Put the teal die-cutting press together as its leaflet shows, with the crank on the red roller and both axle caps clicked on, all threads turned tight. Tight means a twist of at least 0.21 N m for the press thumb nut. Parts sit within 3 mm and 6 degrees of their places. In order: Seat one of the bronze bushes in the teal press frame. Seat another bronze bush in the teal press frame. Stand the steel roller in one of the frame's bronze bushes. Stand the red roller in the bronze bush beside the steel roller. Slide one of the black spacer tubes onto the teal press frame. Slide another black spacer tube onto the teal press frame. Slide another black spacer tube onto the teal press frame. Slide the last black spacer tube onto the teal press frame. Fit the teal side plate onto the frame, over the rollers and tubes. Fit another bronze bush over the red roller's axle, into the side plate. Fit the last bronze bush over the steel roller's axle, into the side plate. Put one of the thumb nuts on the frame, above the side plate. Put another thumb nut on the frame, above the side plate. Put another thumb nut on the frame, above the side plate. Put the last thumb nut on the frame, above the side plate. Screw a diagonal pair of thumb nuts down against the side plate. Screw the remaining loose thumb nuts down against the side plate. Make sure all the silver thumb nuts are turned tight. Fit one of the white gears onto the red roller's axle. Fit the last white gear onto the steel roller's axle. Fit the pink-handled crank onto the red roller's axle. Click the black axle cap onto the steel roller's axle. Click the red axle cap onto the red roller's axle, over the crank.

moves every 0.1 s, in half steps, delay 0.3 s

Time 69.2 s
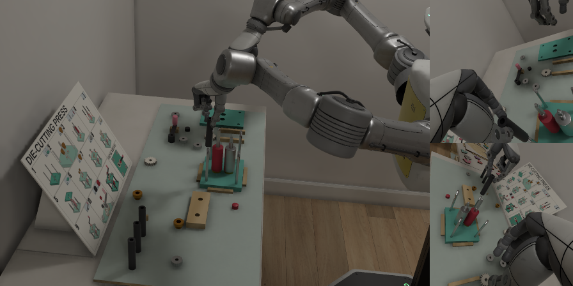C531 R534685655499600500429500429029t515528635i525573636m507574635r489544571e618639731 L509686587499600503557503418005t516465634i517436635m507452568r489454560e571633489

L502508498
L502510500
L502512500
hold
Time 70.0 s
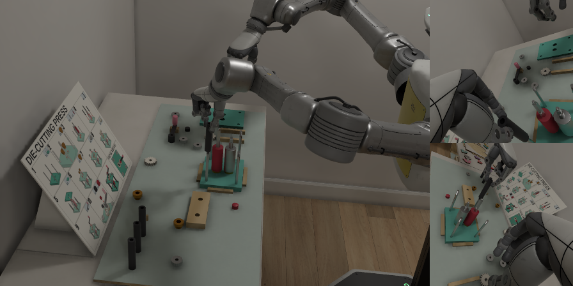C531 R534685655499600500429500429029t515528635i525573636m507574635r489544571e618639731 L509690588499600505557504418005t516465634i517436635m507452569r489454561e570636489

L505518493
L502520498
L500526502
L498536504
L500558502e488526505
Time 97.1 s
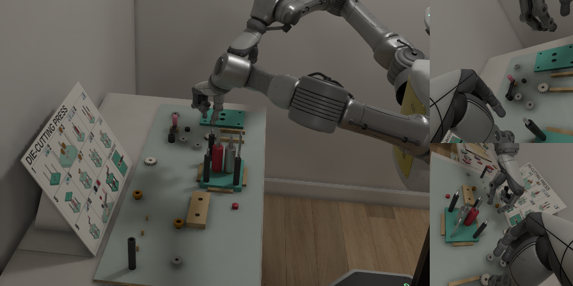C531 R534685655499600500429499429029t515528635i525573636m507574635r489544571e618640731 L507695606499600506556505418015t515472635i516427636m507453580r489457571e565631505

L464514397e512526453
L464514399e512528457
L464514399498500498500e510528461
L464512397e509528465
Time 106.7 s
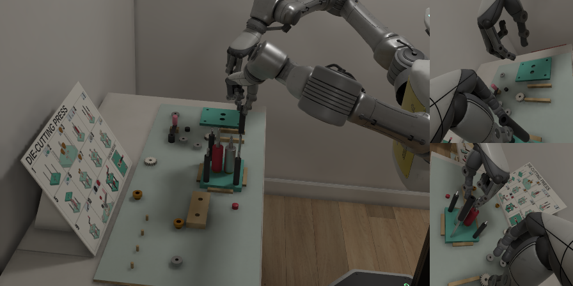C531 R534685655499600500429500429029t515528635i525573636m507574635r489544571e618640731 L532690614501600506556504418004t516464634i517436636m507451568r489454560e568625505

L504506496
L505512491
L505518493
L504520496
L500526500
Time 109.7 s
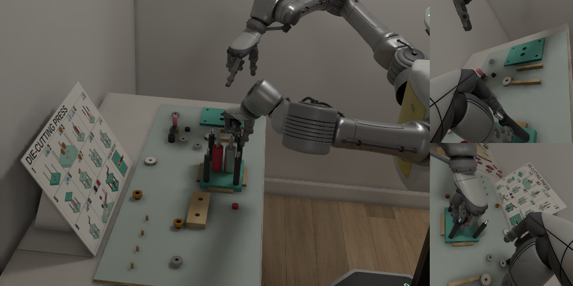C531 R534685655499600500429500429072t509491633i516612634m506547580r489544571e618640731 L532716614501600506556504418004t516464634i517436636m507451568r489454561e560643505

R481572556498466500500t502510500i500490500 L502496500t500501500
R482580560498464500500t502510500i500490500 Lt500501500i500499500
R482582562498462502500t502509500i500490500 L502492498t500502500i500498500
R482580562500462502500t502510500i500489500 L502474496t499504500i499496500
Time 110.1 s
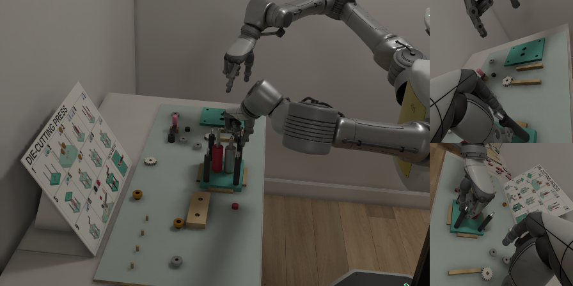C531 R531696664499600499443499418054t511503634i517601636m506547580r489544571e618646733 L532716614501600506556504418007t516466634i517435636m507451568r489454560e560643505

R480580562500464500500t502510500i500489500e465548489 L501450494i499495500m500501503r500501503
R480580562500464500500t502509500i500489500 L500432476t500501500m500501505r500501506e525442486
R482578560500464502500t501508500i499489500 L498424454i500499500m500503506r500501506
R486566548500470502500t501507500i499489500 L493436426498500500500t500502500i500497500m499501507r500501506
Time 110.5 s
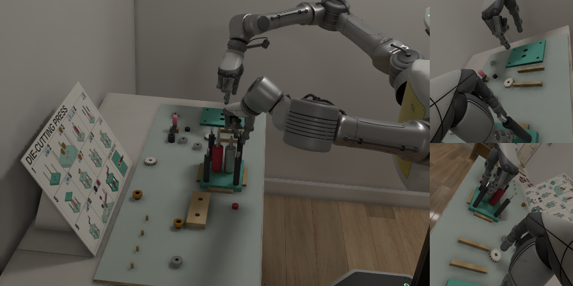C531 R526714678499600497467497405035t513515634i517587636m506547580r489544571e613657733 L532711614501600506556504418012t515469634i517431636m507452568r489454561e562639504

R489550531500478500500t501507500i500489500 L491456406t500503500r500501505
R494528517502488500500t501508500i500494500 L490470396498500498500m499499504r500501504
Rt501509500i500494500 L488474393496500498500e552482433
Rt500504499i501492498 L490474394496500500500t500501500m500500502e552484439
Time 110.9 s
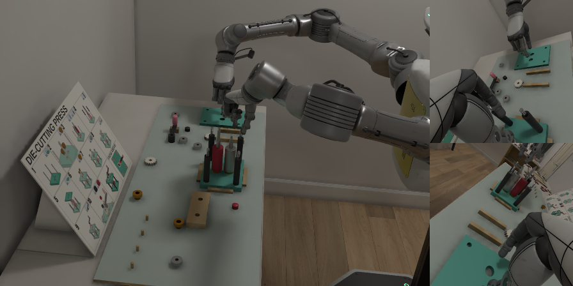C531 R523729688500600495489495401019t514525634i516574636m507547580r489544571e607666730 L530698600500600505556504418014t515471634i517427636m507454577r489456569e571629493

Rt500499500i500498500 L490474396496500500500m500499502
Rt500501500i500499500 L488474395496500500500
Rt500503500i500498500 L486474393496500500500
Rt501516496i502484495m500500498r500500497 L488474393496500498500
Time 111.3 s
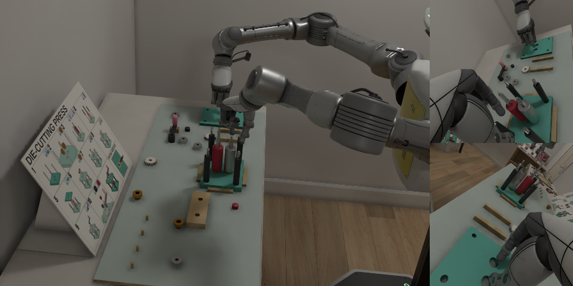C531 R522730689500600496491496400009t515531634i517566635m507547580r489544571e606667730 L528693578500600504557503418016t515472634i517426636m507454579r489456571e583626478

R502498498t500501500i499500500m500500501r500499500 L488474397496500498500e546504457
Rt499498501i499505501m500500501r500500501 L489478409e539502468
Rt499494502 L493482426496498500500
L496488456
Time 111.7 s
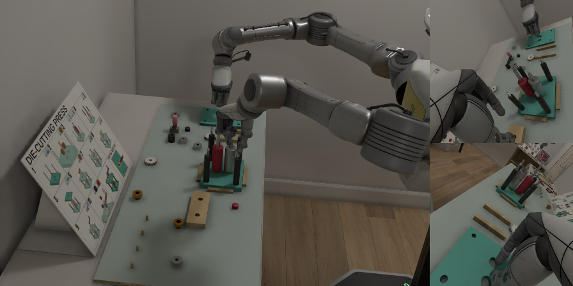C531 R522731689500600497491497400000t517540632i518558633m507547579r489543570e606667730 L525687556500600502557502418017t515472634i517426636m507453580r489456571e594628466

L498496484
hold
L502500500
hold
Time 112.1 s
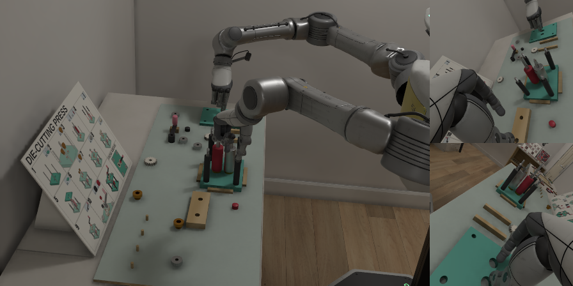C531 R522731689500600497491497400006t516534634i517566635m507547580r489544572e606667730 L523685546500600501557501418017t515472634i517426636m507453580r489456571e599628462

hold
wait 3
R502510500500498500500 L504498500
R502522502
R502524502
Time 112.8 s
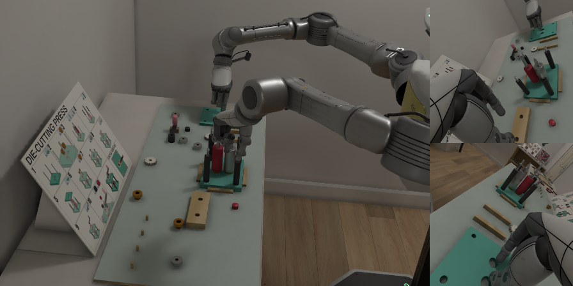C531 R522731689500600497491497400006t516534634i517566635m507547580r489544572e606667730 L523685546500600500557500418017t515472634i517426636m507453580r489456571e599628462

R502518500
R504514498
R502510498500502500500
R494504501500514500500
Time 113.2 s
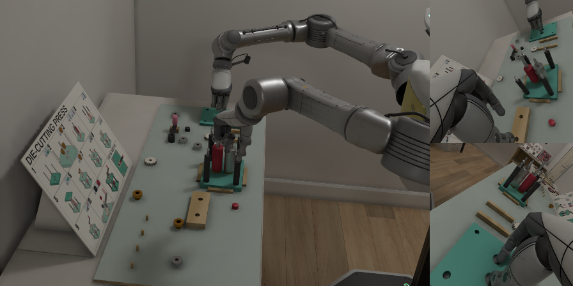C531 R522735690500600497492497400006t516534634i517566635m507547580r489544572e605670729 L524685546500600500557500418017t515472634i517426636m507453580r489456571e599628462

R486500503500526500500e500492502
R482500506500526502500
R482500506500524502500
R484500506500522502500
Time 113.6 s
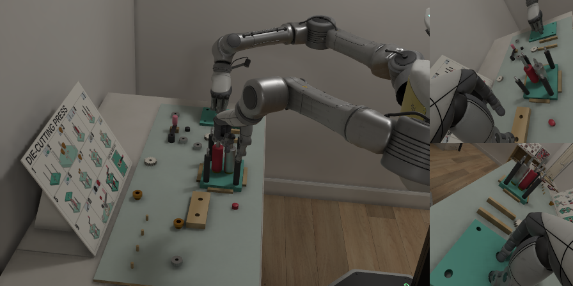C531 R521737689500600497485497401006t516534634i517567635m507547580r489544572e606670730 L524685546500600500557500418017t515472634i517426636m507453580r489456571e599628462

R482500506500522502500
R478498506500526502500
R475498506500532500500
R473500507500534500500i499501501
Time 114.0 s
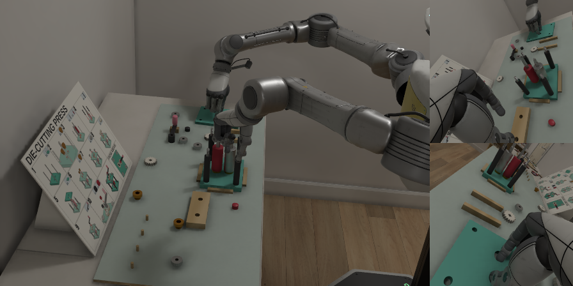C531 R518737690499600497468497405006t516534634i517567635m507547580r489544572e607669731 L524685546500600500557500418017t515472634i517426636m507453580r489456571e599628462

R474498504500534502500
R482498500500530502500
R490500497500526502500t500501500i498503500
R493500495500524502500e500484500
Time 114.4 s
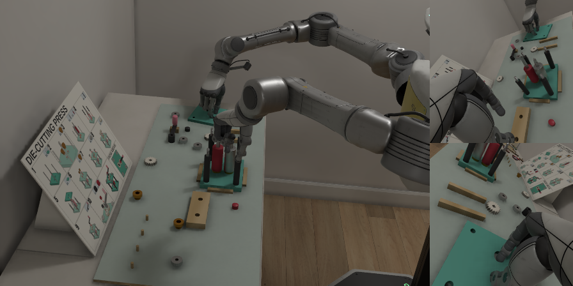C531 R513737692499600497448497415007t516533634i517566635m507547580r489544572e607667731 L524685546500600500557500418017t515472634i517426636m507453580r489456571e599628462

R495500494500524502500i498504500
R497500494500532502500t500504500i498505501
R501500494500540502500i498506501
R504500496500542502500t501505499
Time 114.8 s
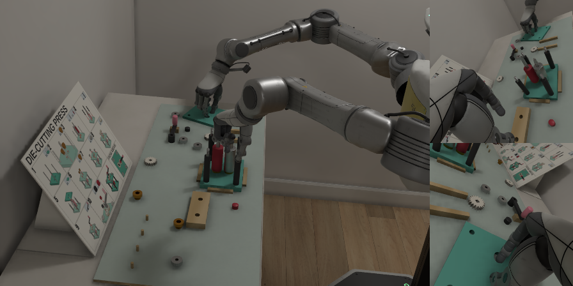C531 R510737691498600498432497426008t515531635i517565635m507547580r489544572e609664731 L524685546500600500557500418017t515472634i517426636m507453580r489456571e599628462

R506502495498542500500i498506501
R504502498498540500500t501504499i498506501
R504500498500536500500
R504500500500536502500
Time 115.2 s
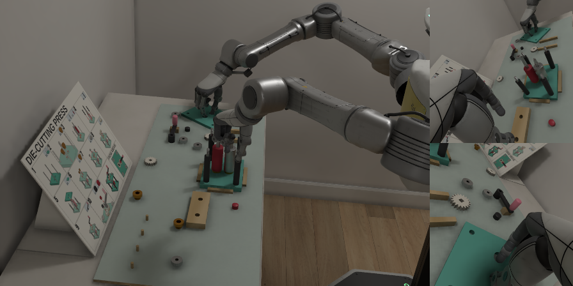C531 R509736691497600499415497447007t516533635i517566635m507547580r489544572e611660733 L524685546500600500557500418017t515472634i517426636m507453580r489456571e599628462

R502500500500536502500
R502500500500534500500i497504501
R502500500500534500500t500501499
R502500502500536500500
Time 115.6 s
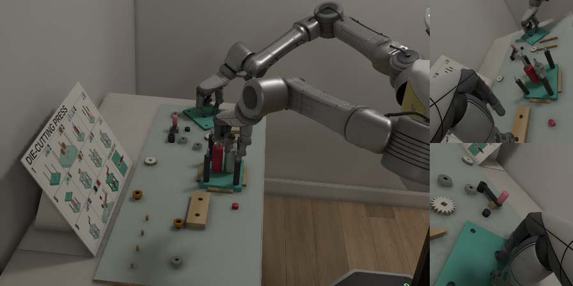C531 R510737690497600499404497471006t516535634i517568636m507547580r489544572e613662734 L524685546500600500557500418017t515472634i517426636m507453580r489456571e599628462

R502500500500536500500t500500499e489512495
R502500500500534500500i498503500
R502498500500534500500
R502498500500534500500
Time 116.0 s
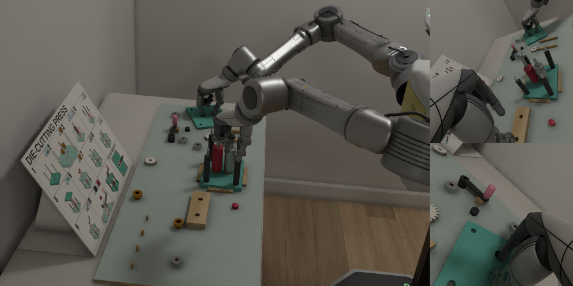C531 R510737691497600500400497495005t516536634i516568636m507547580r489544572e613665734 L524685546500600500557500418017t515472634i517426636m507453580r489456571e599628462

R502498500502534500500t500500501
R502498500502528500500
R502498500500518500500
R502498500500498500500t500499500
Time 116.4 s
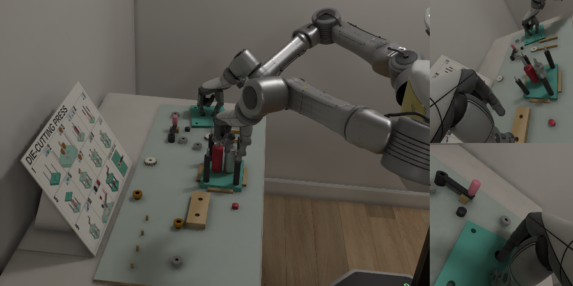C531 R510737691496600500402496518006t516535633i516567636m507547580r489544572e611667733 L524685546500600500557500418017t515472634i517426636m507453580r489456571e599628462

R502496498500480500500i498503500
R502492498500472500500
R502486500500472500500i499500500
R502470500500482500500t500499500i500498500e502476500
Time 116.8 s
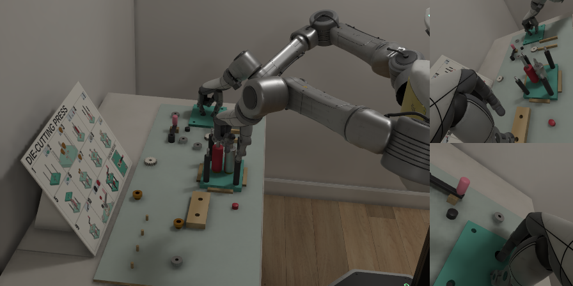C531 R510737691497600501403497524006t516535634i516569636m507547580r489544572e611667733 L524685546500600500557500418017t515472634i517426636m507453580r489456571e599628462

R502458500
R502468500
R502488500
hold
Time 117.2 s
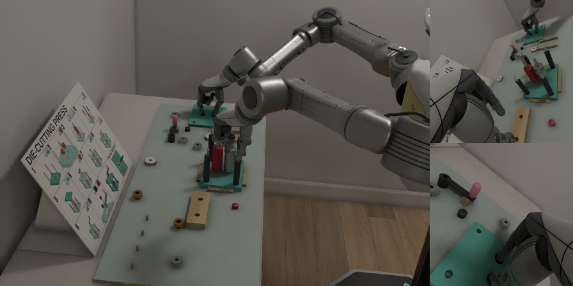C531 R510732691497600500400497508008t516534634i516569636m507547580r489544572e612662733 L524685546500600500557500418017t515472634i517426636m507453580r489456571e599627462

hold
R500498502500496502500 L498500524500504500500
R500498504500492502500t500499500i500501499 L495502555502506502500t500501500i500499499
R497498508498490502500t499495500i500504500 L492506581502508502500t499505500i500495499
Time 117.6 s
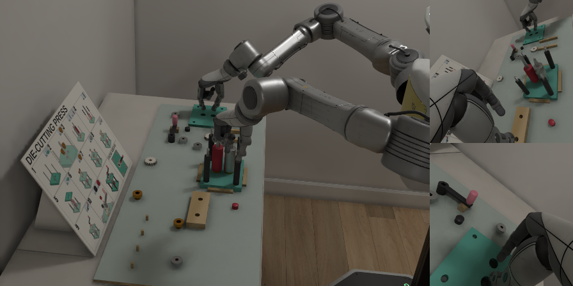C531 R510730691497600500400497508007t516534634i516568636m507547580r489544572e613662734 L524685546500600500557500418017t515472634i517426636m507453580r489456571e599627462

R495498511498488504500t499492500i500508500 L491506597504510502500t499508500i500492500
R495498511498486504500t498490500i499511500 L492506603504510502500t498510500i499489500e440496564
R497496510500486504500t498489500i499511500 L492508603504510504500t498511500i499489500e442496568
R499496510500486502500t498489500i500511500 L490506601504512504500t498511500i500489500e442500570
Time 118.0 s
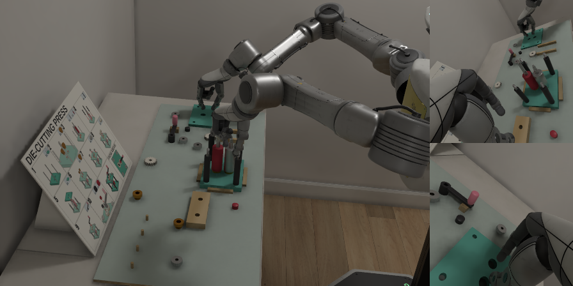C531 R509730692495600500400495502011t515531634i517570635m507547580r489544572e614662734 L522686558500600501553501415021t514475634i517423635m507453580r489456571e589627470

R497496508498486502500t498489500i500511500 L492506601506512503500t498511500i500489500e443502572
R497498508498486502500t498489500i500511500 L490508603506510503500t498511500i500489500
R497496508498486504500t498489500i500511500 L490506603506510503500t498511500i500489500
R495496509498486504500t498489500i500511500 L490506603506510503500t498511500i500490500
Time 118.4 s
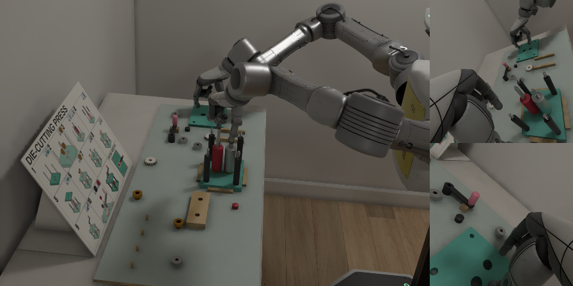C531 R508730694493600499401493492032t513518634i516584636m507547580r489544572e615661735 L519688581499600504546504411041t512488634i516409635m506453580r489456571e577626485

R495496509498486502500t498489500i500511500 L492508601504510502500t498509499i500492500e456514583
R497496508498486502500t498489499i500511500 L491514599504510502500i500495500e458516586
R497496510498488502500t499492499i500508499 L490520599506510503500e462524586
R497496508498488502500i500504500 L489532595506510503500t500501500e464536582
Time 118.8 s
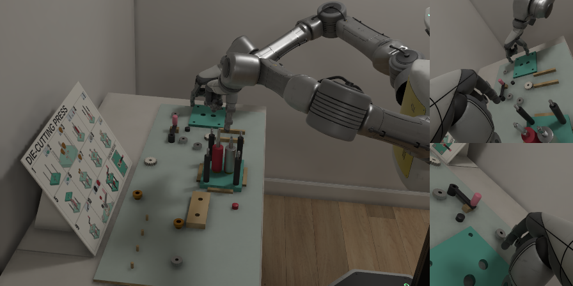C531 R506730696491600497402491481053t511504634i516599636m507547580r489544572e616660735 L517690603498600507539507408063t510503634i516395635m506453580r489456571e567628502

R497496506498486504500 L491542591506510503500e466544582
R495494509500486504500e489490493 L490548587506510501500e470548581
R497496508500486502500 L492552587506508501500
R497496508498486502500 L492552587504508504500
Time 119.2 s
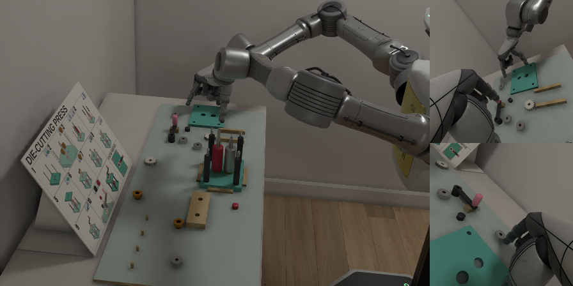C531 R505729698490599494405489472067t509494634i516609635m507547580r489544572e616659735 L514695625498599510531510406069t509507633i516391635m506453580r489456571e560634519

R497496506498486502500 L490554587504508504500
R495496509498486502500 L490552587506510503500
R495496507498486502500 L490552585506510501500e495572593
R497496506498486502500 L490552585504508502500
